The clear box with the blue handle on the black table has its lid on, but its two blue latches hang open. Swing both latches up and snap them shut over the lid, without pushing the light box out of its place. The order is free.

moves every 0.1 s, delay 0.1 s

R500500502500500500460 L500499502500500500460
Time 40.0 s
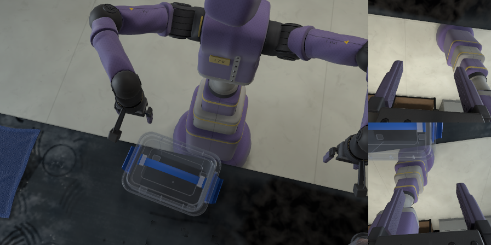C568 R470737348500600500403500523068e453700401 L605743317500600500403500523068e618698373

R499503502499501498460 L506502502499497502460
R498508502497503495460 L515506503497493505460
R497513503495505493460 L522510505496490509460
R495518504493506491460 L525513505495488511460
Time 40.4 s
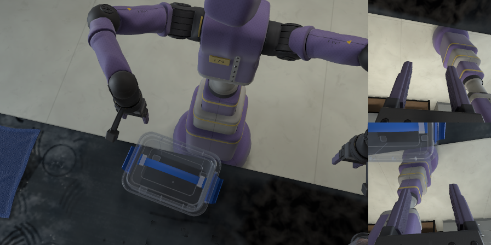C568 R469740348506600496404507528035e450703404 L611746318492600496401492514030e624703376

R493521504493506490465 L524517505495487512470
R491523504493506490500 L521519506496488513500
R490524505493506491500 L516521505496488513500
R490524505493506490500 L510523504497489514500
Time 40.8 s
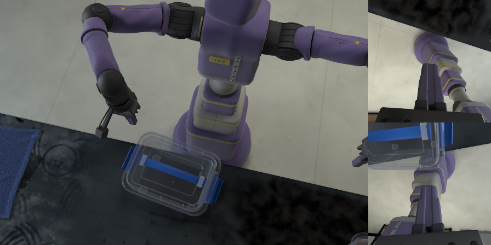C568 R466751349520597483409525534000e444712412 L621754319474595486404473497000e633716382

R489524505493507490500 L502526504497490515500
R489523506494507490500 L495528503498490515500
R489523506494506490500 L486530501498492516500
R489523506493506491500 L477532500498493517500
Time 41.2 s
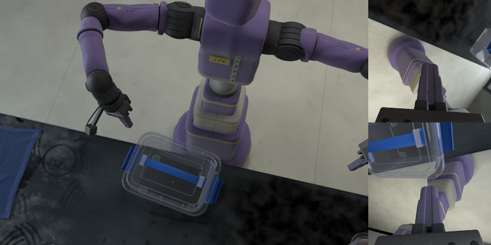C568 R461761351533590471419542540000e440722421 L619767319454586478415450485000e635735385

R489523506493506491500 L468531498499495516500
R490523505493506490500 L461529497499497515500
R490523505493506490500 L457526496499499514500
R490523505493507490500 L455523495500500513500
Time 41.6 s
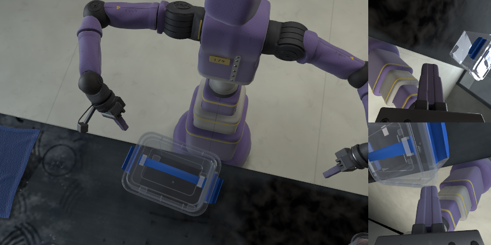C568 R457772353542581458430558541000e440729429 L603781317436572474430431481000e633748385

R491524504493507490500 L453520496500501512500
R492524503494506490500 L452518496499502510500
R493523503494506491500 L453517497499503509500
R494524502493506491500 L452516498499504509500
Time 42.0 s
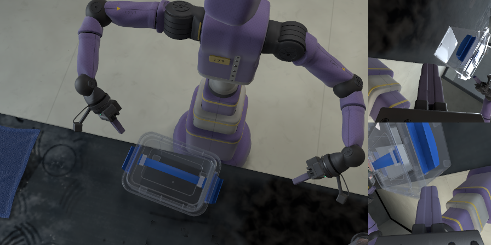C568 R453783354549569446444572541000e440732432 L582790314424561476442421482000e625760382

R495520501494505492500 L461512499499503507500
R497512501496503495500 L476507500499502504500
R500507501498502497500 L486504501499502502500
R501506501498502498500 L488504502
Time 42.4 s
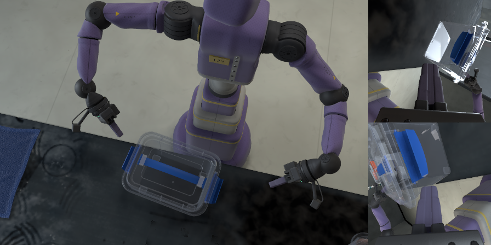C568 R451790354551561439453579539000e440733430 L569794314419555479447416485000e619767379

R501506500498502498500 L488504501500501502500
R500506500498502497500e500503493 L487503501500502502500
R500506500498502497500e500507495 L486504501499502502500
R501506501498501497500e501510499 L480507501499502503500
